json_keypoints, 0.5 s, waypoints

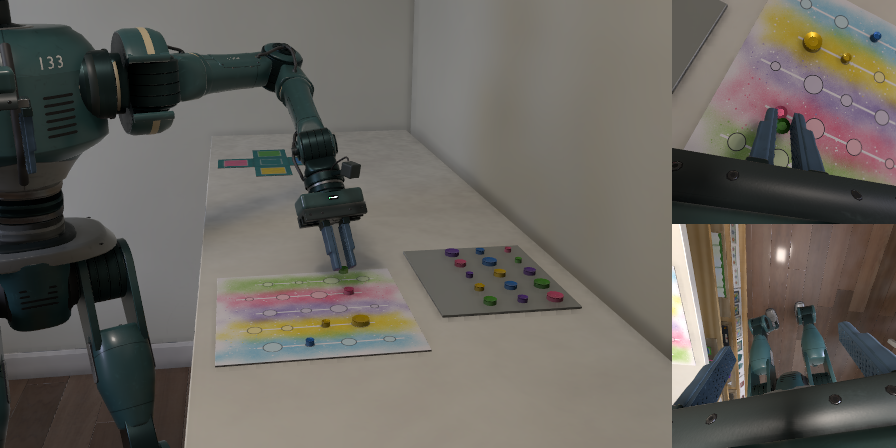R 347 -61 281, 0 0 -100, 0 -100 0, 110. L 326 461 53, 58 -4 -81, -8 -100 -1, 16. Base. Camera 1334 -53 510, -85 42 -33, 45 90 0
{"right": {"points": [347.4, -60.7, 400.7, 347.5, 4.4, 280.8, 347.3, -125.6, 280.7]}, "left": {"points": [256.9, 465.4, 150.7, 324.8, 443.0, 52.7, 327.7, 478.4, 53.1]}, "base": [0.0, 0.0, 0.000]}

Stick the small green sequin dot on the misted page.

{"right": {"points": [347.5, -61.2, 401.0, 347.6, 3.9, 281.1, 347.5, -126.1, 280.9]}, "left": {"points": [207.1, 437.5, 146.1, 263.2, 394.1, 48.2, 276.6, 420.9, 48.5]}, "base": [0.4, 0.0, 0.000]}
